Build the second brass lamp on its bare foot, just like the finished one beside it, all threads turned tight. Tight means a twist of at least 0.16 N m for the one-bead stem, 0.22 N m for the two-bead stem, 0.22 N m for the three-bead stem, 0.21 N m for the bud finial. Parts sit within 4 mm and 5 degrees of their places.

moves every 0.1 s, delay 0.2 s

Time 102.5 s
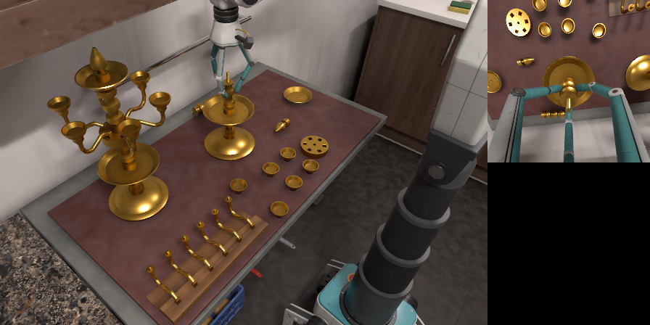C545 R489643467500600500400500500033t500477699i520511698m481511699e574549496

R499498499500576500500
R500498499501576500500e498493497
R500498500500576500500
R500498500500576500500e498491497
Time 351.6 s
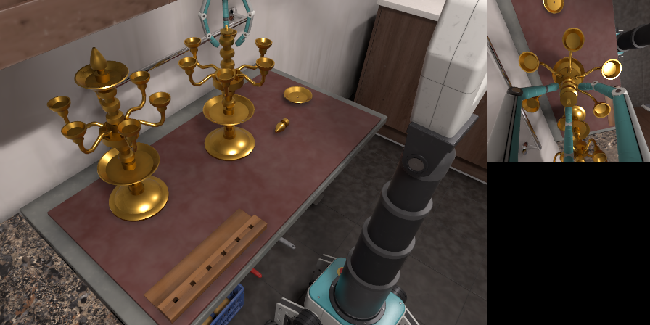C545 R489605467500600500529500404047t500470699i525515699m474515699e572537506

R500499498500426500500
R500499498500426500500
R500499498500426500500e498511501
R500499498500428500500
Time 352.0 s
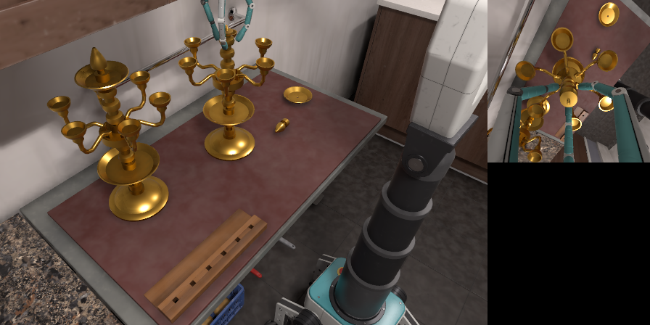C545 R489605467501600500590499457047t500470699i525515699m474515699e571541507

R500499498500447501500
R500500498500469501500
hold
hold
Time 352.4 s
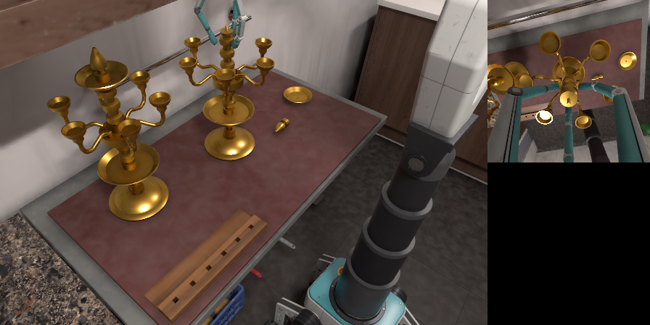C545 R489605467500600500598500519047t500470699i525515699m474515699e571543507

hold
hold
Rt500505500i497498500m504498500
hold
R501499498501501500500i497498500m504498500
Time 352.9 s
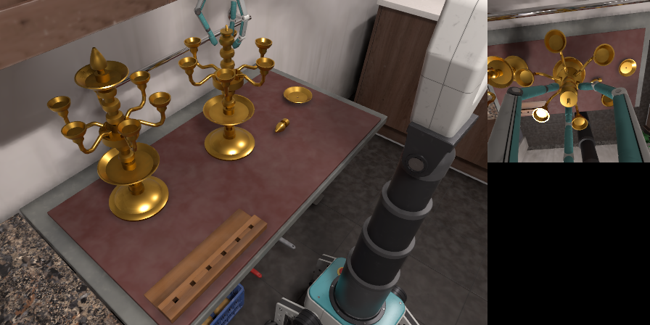C545 R489606467500600500597500524046t500470699i525514699m474515699e571544507

R500499498501505500500t500503500i497498500m503498500
R500499498500524500500t500507498i492496498m508495498e500494499
R500499499500545500500t500517495i480489493m520488493
R500499499500563500500t500526491i469483487m531482487
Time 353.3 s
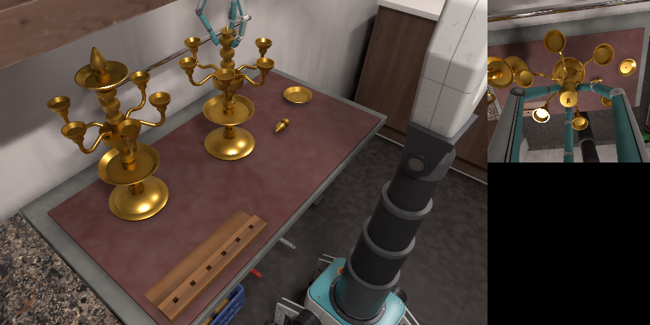C545 R489606467500600500598500521037t500475699i522512699m479512699e571543507

R500498499500571500500t500522492i472485488m528483488e501491499
R500498499500574500500t500520494i475486491m525485490
R501497499500574500500t500517495i478488492m522486491e502488499
R501497498500574500500t500516495m521486491
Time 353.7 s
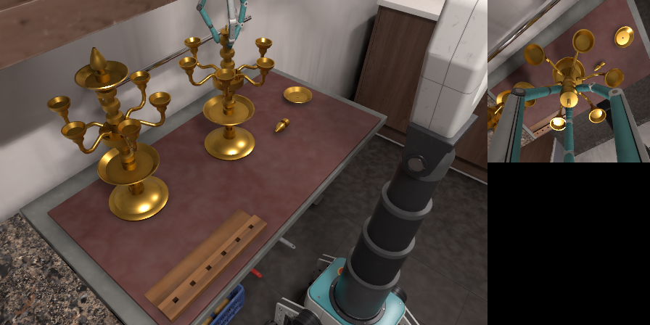C545 R489606467500600500594500465032t500478698i520511698m481512699e572542507

R501497498500574500500t500515496i479489493m520486492e502487498
R500498498500574500500i480489493
R500498498500574500500t500515496m519487492
R501498498500574500500m519487493e501488497
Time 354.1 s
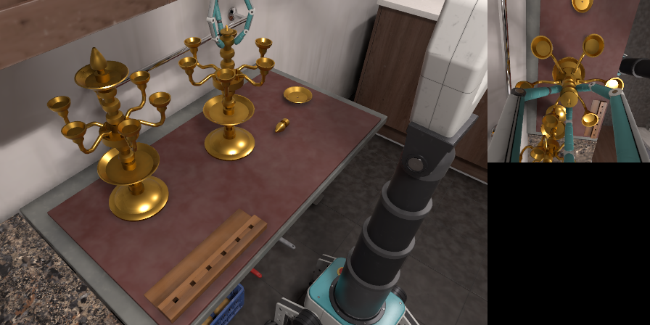C545 R489606467500600500527500404032t500478698i520511698m481512699e572537506

R500498498500575500500t500514496i481490493m518488493
R500498498500575500500e502484496
R500498498500575500500i481490494m517488493
R500498498500574500500
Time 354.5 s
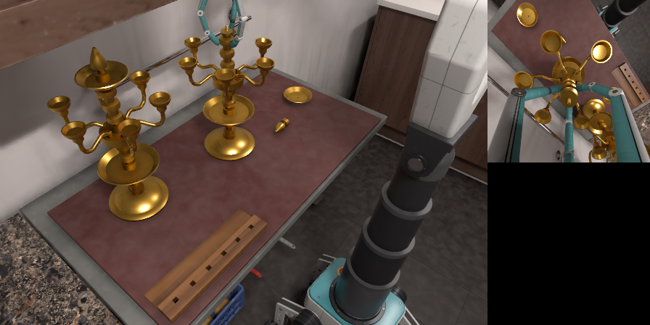C545 R489606467500600500456500410032t500478698i520511698m481512699e573534506

R500498498500574500500e501485495
R500498498500574500500
R500498499500574500500e502481493
R500498498500574500500
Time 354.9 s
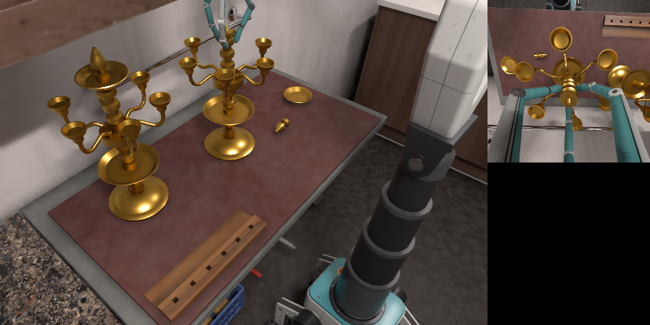C545 R489606467500600500401500483032t500478698i520511699m481512699e573528504

R500498499500574500500
R500498498500575500500e501482491
R500498499500575500500
R500498499500574500500e501478488
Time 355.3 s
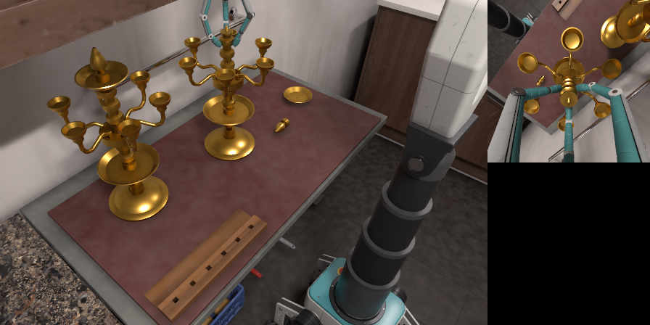C545 R489606467500600500421500562032t500478698i520511699m481511699e574522501

R500498498500574500500
R500498498500574500500
R500498498500571500500i482492494e500480485
R500498499500551500500
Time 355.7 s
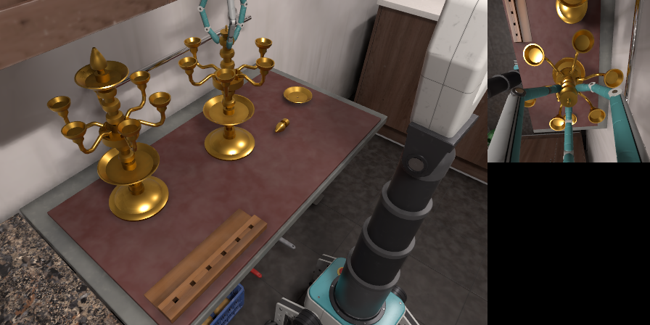C545 R489606467500600500493500600032t500478699i520511699m481511699e574515497

R500498499501528500500
hold
R501498499500503500500
hold
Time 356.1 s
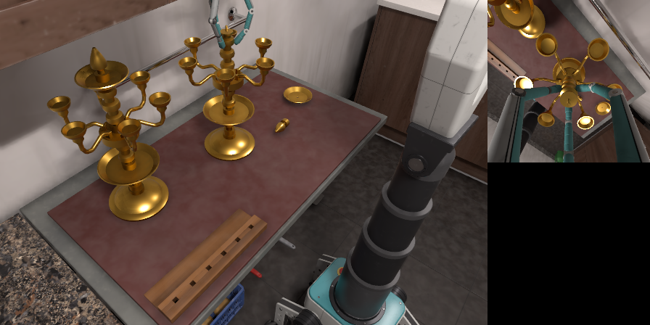C545 R489606467500600500546500589032t500478698i520512699m480511699e574511494

hold
Rt500507498i491495497m509494497
Rt500501500i499500500m500500501
Rt500499500i501501500m499501500
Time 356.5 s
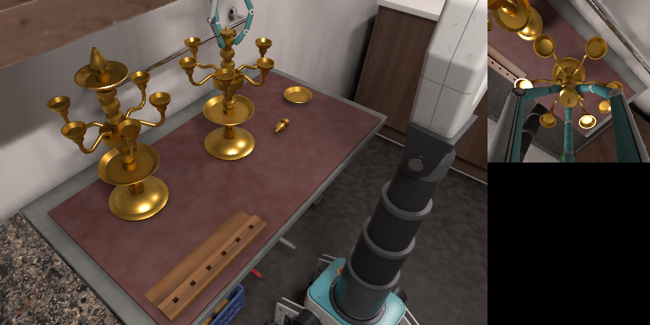C545 R489606467500600500547500588033t500477699i520511699m480511699e574511494

R500498498500496500500t500499500i501501500m499501500
R500498498501477500500t500499500i501501500m499501500
R500499498501454500500t500498500i502501500m498501500
R501499498500436500500t500497500i503502500m497502500e498521514
R500500499500429500500t500497499m498501499
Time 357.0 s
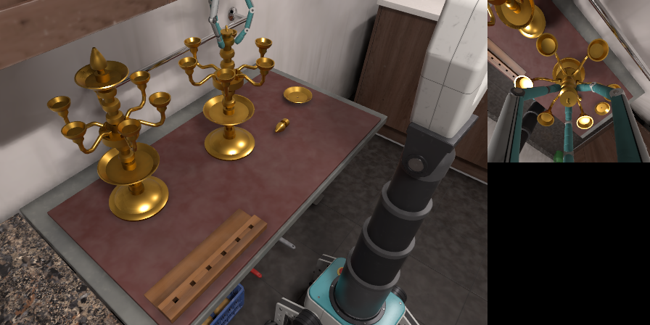C545 R489606467500600500536500593038t500475699i522513699m478513699e574511495

R500499499500427500500t500498500m498501500
R500499498500426500500i501501500m499501500e498522512
R500499498500426500500t500499501
R500499498500426500500i501500500m499501500e497519508
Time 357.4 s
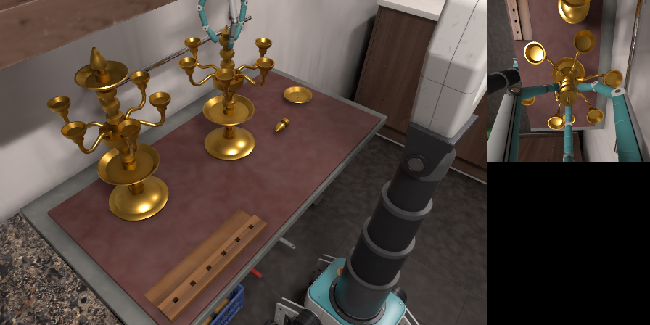C545 R489606467500600500460500591044t500471699i524514699m475514699e574518500

R500500498500426500500
R500499498500426500500e498518507
R500500499501426500500
R500499498501426500500
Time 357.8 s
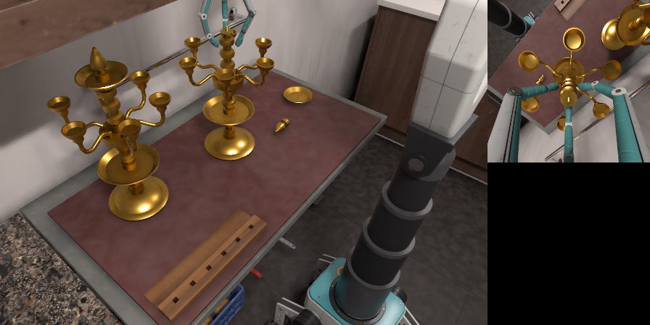C545 R489606467500600499405500531046t500470699i525515699m474515699e574524503

R500499498501425500500e498517505
R500499498500425500500
R500499498500426500500e498513503
R500500498500426500500
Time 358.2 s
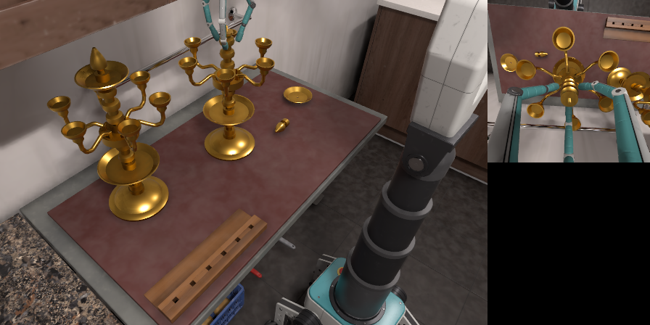C545 R489606467500600500419500441046t500470699i525515699m474515699e573531505

R500499498500426500500
R500499498500426500500e499513503
R500499498501426500500
R500499499501426500500
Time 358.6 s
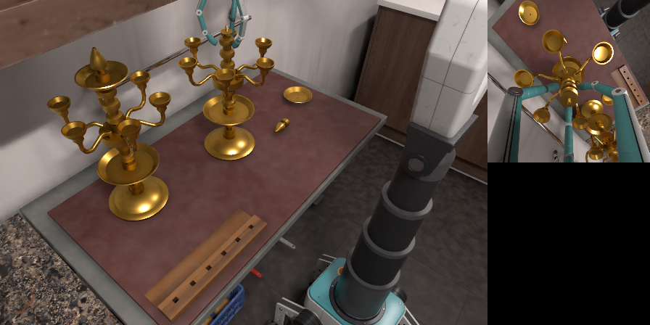C545 R489606467500600499480499402046t500470699i525515699m474515699e573535506

R500499498501425500500e497513501
R500499498500425500500
R500499498500426500500e499508501
R500499498500426500500
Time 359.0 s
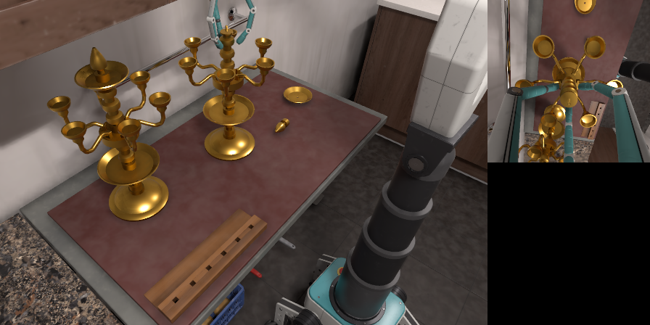C545 R489606467500600500559500419046t500470699i525515699m474515699e572539507

R500499498500426500500
R500499498500429500500e499509501
R500500498500449500500
hold
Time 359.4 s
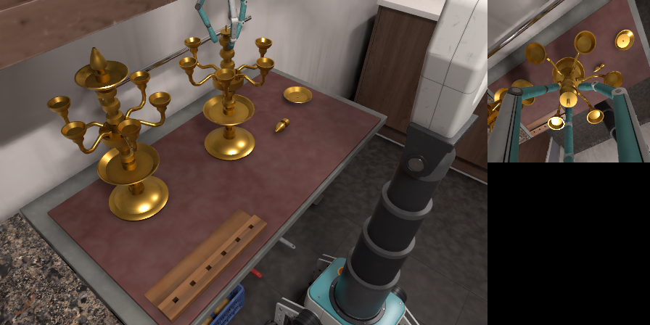C545 R489606467500600500600500500046t500470699i525515699m474515699e571543507

R501499498500490500500
hold
hold
R500499498
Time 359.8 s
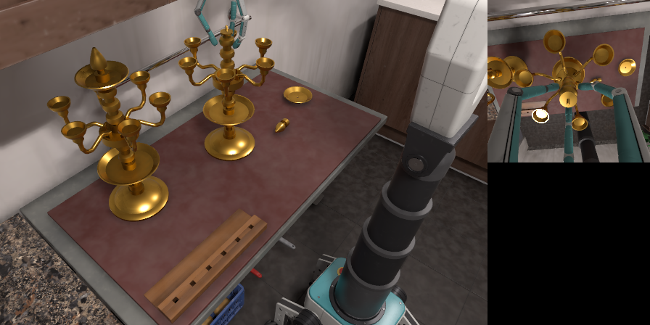C545 R489606467500600500597500525046t500470699i525515699m474515699e571543507

Rt500505500i497498500m504498500
hold
Rt500505500i497498500
Rt500503500i497498500m503498500
R500499498501513500500t500510497i488493497m512493496
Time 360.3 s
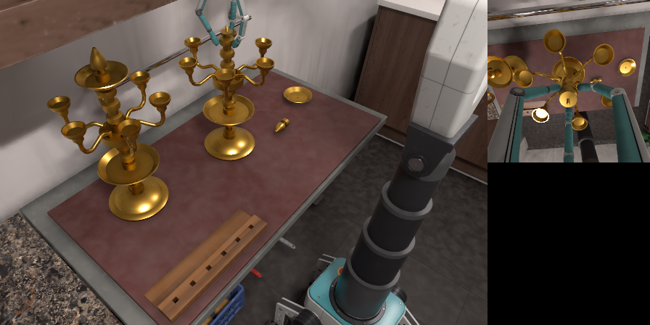C545 R489606467500600500597500524039t500474699i523513699m477513699e571543507

R500499498501535500500t500521493i475486491m526485490
R501499498500555500500t500527490i468482486m533481486e501494500
R501498498500568500500t500523492i471485488m528482488
R501498499500572500500t500520493i473486489m524482490
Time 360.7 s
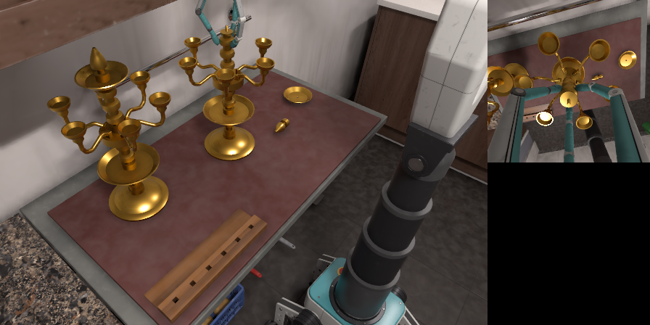C545 R489606467501600500600499504033t500478698i520511699m481513698e571543507

R501498498500574500500t500519494i475488491m522483491e501491499
R501497498500574500500t500518494i476489491m521484491
R501497498501575500500i477489491e502487498
R501498498501575500500t500517495m521485492
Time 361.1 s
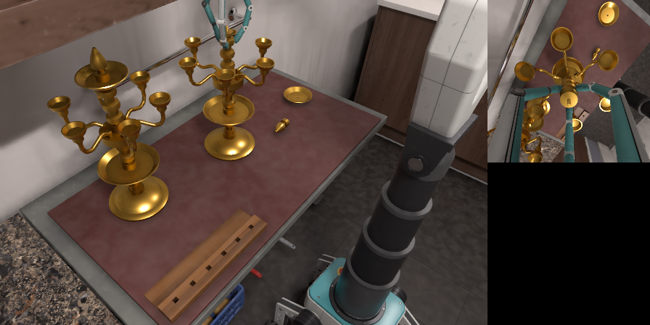C545 R489606467501600500565499424032t500478698i520511698m481513698e572540507

R501498498501574500500m521484492e502487498
R501498498500574500500
R500498499500574500500e503487498
R500498499500575500500
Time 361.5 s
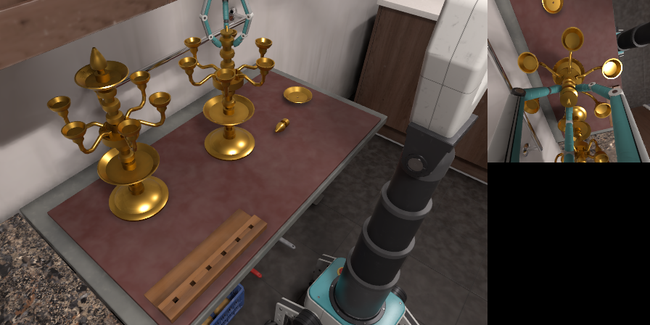C545 R489606467500600500497500400033t500478698i520511698m480512699e572537506

R500498498500575500500e502485496
R500498498500574500500
R500498499500574500500t500516495i478489492m520485492
R500498499500574500500e501485495
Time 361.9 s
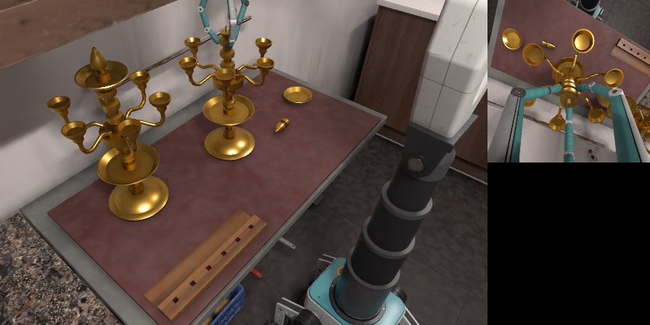C545 R489606467500600500417500444033t500478698i520511698m480512699e573531505

R500498499500575500500
R501498499500575500500e501481493
R501498498500574500500
R501498499500574500500t500517495m520484492
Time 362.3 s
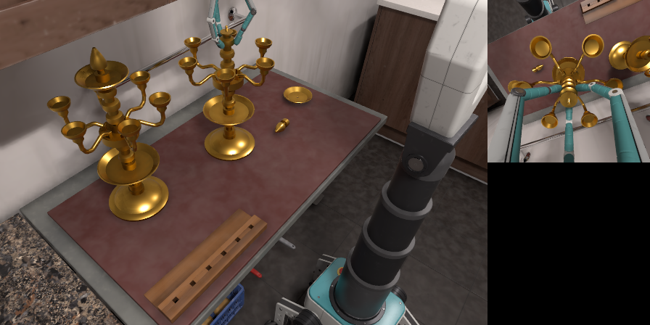C545 R489606467500600500401500514033t500478698i520511698m480512699e574528504

R501498499500574500500e500482490
R501498499500575500500
R501498499500575500500e500479487
R501498498500574500500
